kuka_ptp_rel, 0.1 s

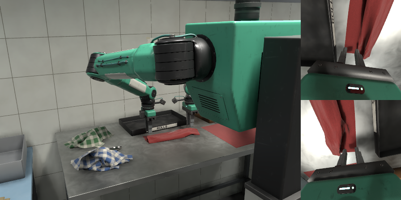R joints 73 39 -101 95 75 -71 -21, 569 -197 44, -1 0 -100, 99 -17 -1, 26. L joints 84 14 -116 78 90 -62 -35, 615 44 43, 0 0 -100, -98 17 0, 26. Torso joints 780. Base. Camera -508 642 567, 85 -46 -27, -48 -87 -3

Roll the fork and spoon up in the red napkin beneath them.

R: PTP_REL {A1 -0.38, A2 -0.09, A3 -0.05, A4 -0.53, A5 -0.17, A6 0.37, A7 -0.32}
L: PTP_REL {A1 -0.53, A2 -0.21, A3 -0.01, A4 -0.64, A5 -0.19, A6 0.22, A7 -0.25}
